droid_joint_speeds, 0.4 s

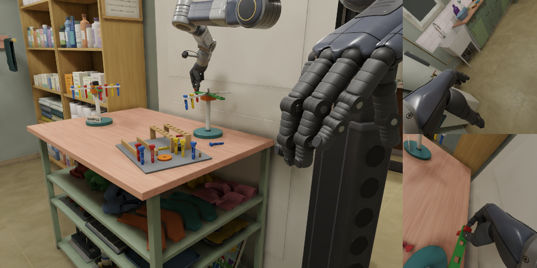R joints 63 89 111 56 -75 -46 -53, 107 -815 1015, -6 3 -100, 18 -98 -4, 2, tips 15 35 125, 16 59 126, 7 45 66, -10 41 59, -22 41 53. L joints -59 -55 116 128 77 -93 -6, 284 404 1130, 0 0 -100, -100 0 0, 96, tips 15 12 123, 21 -106 124, 4 -106 125, -13 -107 122, -28 -104 102. Torso joints 700. Base. Camera 486 626 1215, -26 -92 -28, -96 27 0

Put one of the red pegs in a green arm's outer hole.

[0.00, 0.00, 0.00, 0.00, 0.00, 0.00, 0.00, 0.94, -0.002, -0.027, 0.005, -0.004, 0.027, 0.006, 0.000, 0.000, 0.000, 0.000, 0.000, 0.000, 0.000, 0.000, 0.000, 0.00, 0.00, 0.00, 0.00, 0.00, 0.00, 0.00, 0.00, 0.000, 0.000, 0.000, 0.000, 0.000, 0.000, 0.000, 0.000, 0.000, 0.000, 0.000, 0.000, 0.000, 0.000, 0.000, 0.000, 0.000, 0.000, 0.000]
